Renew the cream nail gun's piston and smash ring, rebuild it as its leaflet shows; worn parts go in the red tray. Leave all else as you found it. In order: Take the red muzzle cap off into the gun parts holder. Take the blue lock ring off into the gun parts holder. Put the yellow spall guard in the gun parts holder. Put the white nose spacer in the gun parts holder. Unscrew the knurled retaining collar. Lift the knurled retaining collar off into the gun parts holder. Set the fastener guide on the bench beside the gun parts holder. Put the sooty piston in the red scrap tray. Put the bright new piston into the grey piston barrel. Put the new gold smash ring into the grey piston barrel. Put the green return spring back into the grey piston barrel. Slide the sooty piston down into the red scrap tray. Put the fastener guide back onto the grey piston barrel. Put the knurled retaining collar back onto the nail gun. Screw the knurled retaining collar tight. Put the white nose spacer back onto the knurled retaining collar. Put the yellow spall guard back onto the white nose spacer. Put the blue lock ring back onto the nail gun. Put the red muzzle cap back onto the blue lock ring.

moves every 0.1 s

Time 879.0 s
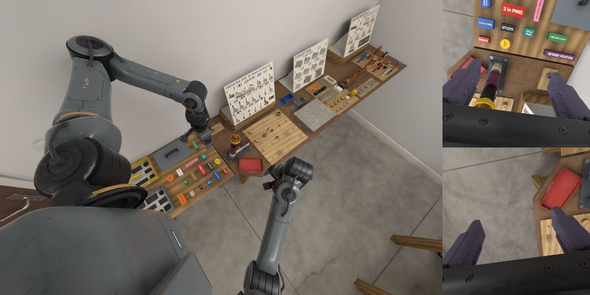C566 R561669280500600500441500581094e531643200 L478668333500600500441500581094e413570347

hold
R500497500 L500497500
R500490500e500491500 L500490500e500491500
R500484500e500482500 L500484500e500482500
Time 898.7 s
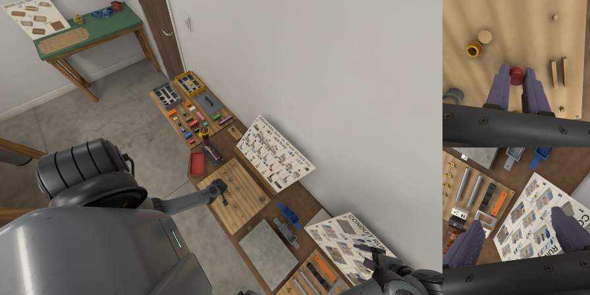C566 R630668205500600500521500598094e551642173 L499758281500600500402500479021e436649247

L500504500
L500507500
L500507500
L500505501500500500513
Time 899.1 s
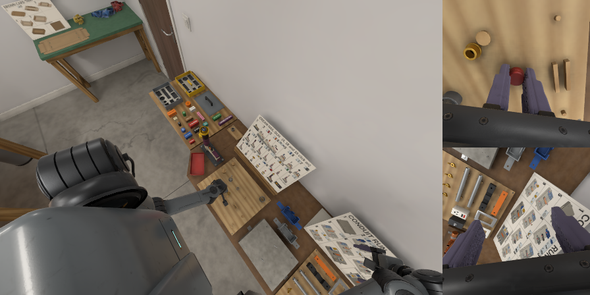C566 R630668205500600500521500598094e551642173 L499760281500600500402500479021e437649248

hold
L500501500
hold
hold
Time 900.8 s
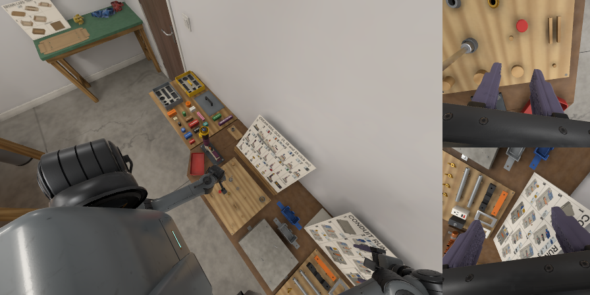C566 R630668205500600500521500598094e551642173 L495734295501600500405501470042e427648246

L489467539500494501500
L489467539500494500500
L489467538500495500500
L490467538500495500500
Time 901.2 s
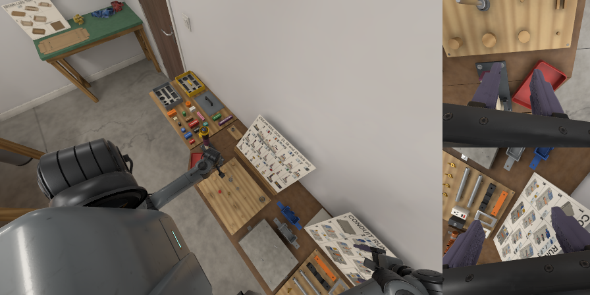C566 R630668205500600500521500598094e551642173 L490720312500600500408500462042e427649250

L489467538500495500500
L489467538500495500500
L489467538500495501500
L490467539500495501500
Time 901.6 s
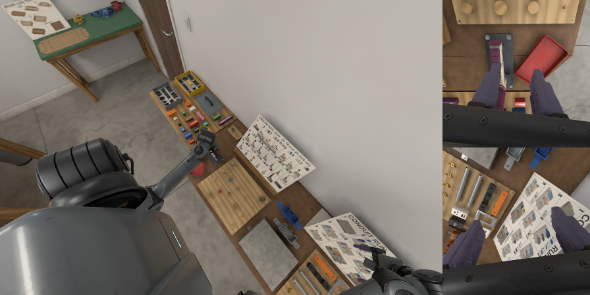C566 R630668205500600500521500598094e551642173 L485705329500600500411500455042e431650258

L490467538500495500500
L489468538500495500500e512501526
L488469539500495501500e512500529
L489471540500495501500e511499533
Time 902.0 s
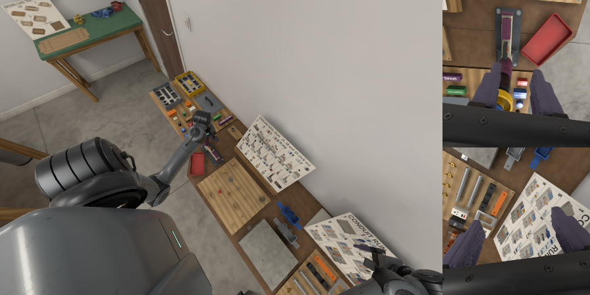C566 R630668205500600500521500598094e551642173 L480690346500600500415500448042e436651270

L489479539500495500500e510497532
L489488537500495500500e510496528
L492501528500495500500
L495512518500495500500
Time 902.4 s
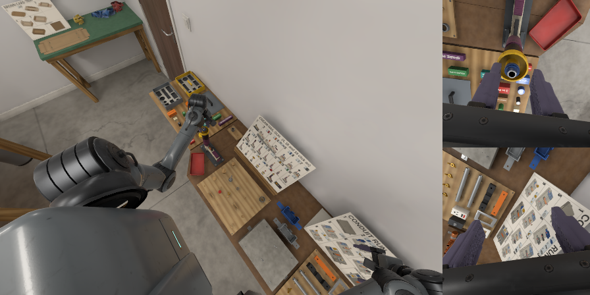C566 R630668205500600500521500598094e551642173 L476685362500600499419500442042e441650282

L497519509
L499520503501499500473
L500515500
L500510499
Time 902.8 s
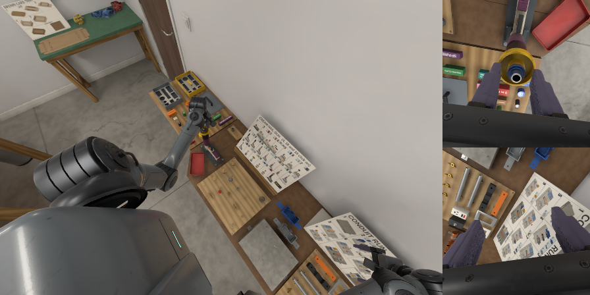C566 R630668205500600500521500598094e551642173 L475693364500600500420500439037e442649281

hold
L500502500
L500502499
hold
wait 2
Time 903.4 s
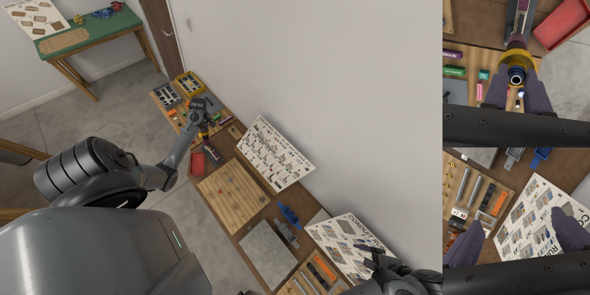C566 R630668205500600500521500598094e551642173 L475693365500600500420501439025e442650281

L500499499
L500494499
L500487500
L501481500
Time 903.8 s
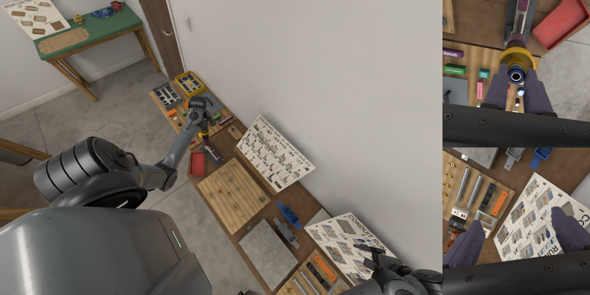C566 R630668205500600500521500598094e551642173 L475690364500600500420501439024e442649282

L502481492
L503486482
L505498470
L507510460
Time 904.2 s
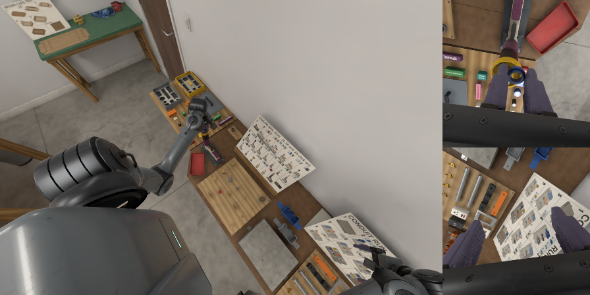C566 R630668205500600500521500598094e551642173 L477686354500600501420501439024e438650278

L508520455
L509527454
L509531455
L508532456
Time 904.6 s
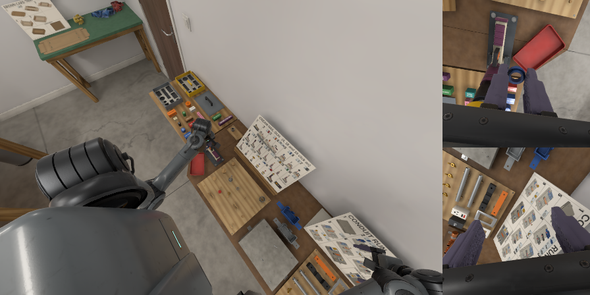C566 R630668205500600500521500598094e551642173 L481698334500600500420500439024e431650262

L508532456
L509532456
L508532456
L508532456
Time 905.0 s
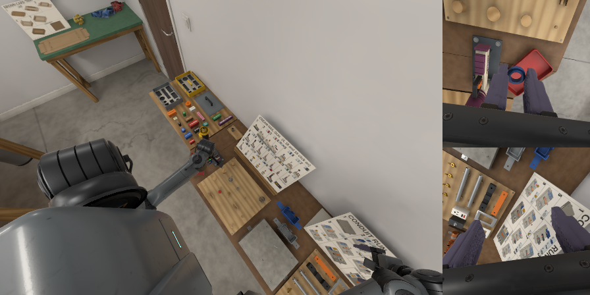C566 R630668205500600500521500598094e551642173 L484713315500600500420500439024e425648250

L508532456
L508532456
L509532456
L509532456
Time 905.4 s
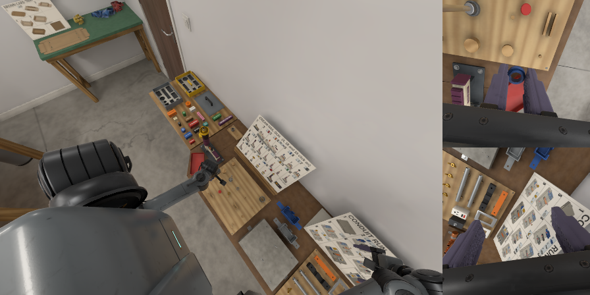C566 R630668205500600500521500598094e551642173 L488727295500600500420500439024e422646243

L508531456
L508531457e503498489
L508533457e506498490
L507534459
